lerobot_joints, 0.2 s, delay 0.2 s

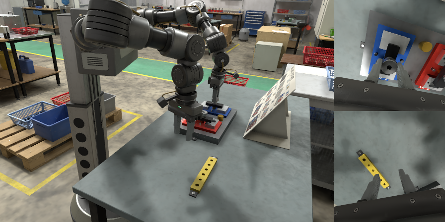R joints 115 58 -126 110 -72 8 88, 461 -431 1002, 0 0 -100, -78 62 0, 46. L joints 102 -4 -128 74 -55 22 -24, 579 38 949, 0 0 -100, -25 -97 0, 35. Torso joints 792. Base. Camera 513 -1127 1422, -14 89 -44, 98 17 3
{"right_j1.pos": 115.0, "right_j2.pos": 57.7, "right_j3.pos": -126.1, "right_j4.pos": 110.2, "right_j5.pos": -71.9, "right_j6.pos": 7.5, "right_j7.pos": 87.8, "right_grip.pos": 42, "left_j1.pos": 102.4, "left_j2.pos": -4.0, "left_j3.pos": -127.7, "left_j4.pos": 73.8, "left_j5.pos": -55.4, "left_j6.pos": 22.2, "left_j7.pos": -24.1, "left_grip.pos": 32, "t1.pos": 792.0, "forward.pos": 0.0, "left.pos": 0.0, "turn_left.pos": 0.0}

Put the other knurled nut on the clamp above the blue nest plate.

{"right_j1.pos": 115.2, "right_j2.pos": 57.7, "right_j3.pos": -126.1, "right_j4.pos": 110.3, "right_j5.pos": -72.1, "right_j6.pos": 7.6, "right_j7.pos": 87.9, "right_grip.pos": 42, "left_j1.pos": 103.1, "left_j2.pos": -4.3, "left_j3.pos": -129.1, "left_j4.pos": 74.5, "left_j5.pos": -53.8, "left_j6.pos": 22.7, "left_j7.pos": -74.1, "left_grip.pos": 23, "t1.pos": 791.0, "forward.pos": 0.0, "left.pos": 0.0, "turn_left.pos": 0.0}
